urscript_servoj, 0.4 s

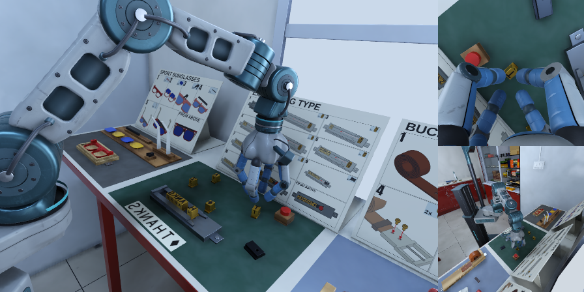R joints 30 35 34 83 0 64 -124, 397 -486 71, 0 0 -100, 50 87 0, 29, tips 0 -24 157, 24 0 157, 0 24 157, -24 0 157. Torso joints 537. Base. Camera -135 -365 401, 93 -3 -38, 0 -100 7
servoj([0.5188, 0.6047, 0.5872, 1.4414, 0.0033, 1.1146, -2.1716])
rq_move(208)
set_thumb([0.000, -0.024, 0.157])
set_index([0.024, 0.000, 0.157])
set_middle([0.000, 0.024, 0.157])
set_ring([-0.024, 0.000, 0.157])
set_torso([0.537])
set_base([0.000, 0.000, 0.0000])

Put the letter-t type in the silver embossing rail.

servoj([0.5145, 0.6104, 0.6284, 1.4712, 0.0028, 1.0429, -2.1720])
rq_move(212)
set_thumb([0.000, -0.023, 0.157])
set_index([0.020, 0.000, 0.156])
set_middle([0.000, 0.022, 0.156])
set_ring([-0.021, 0.000, 0.156])
set_base([0.000, 0.000, -0.0003])
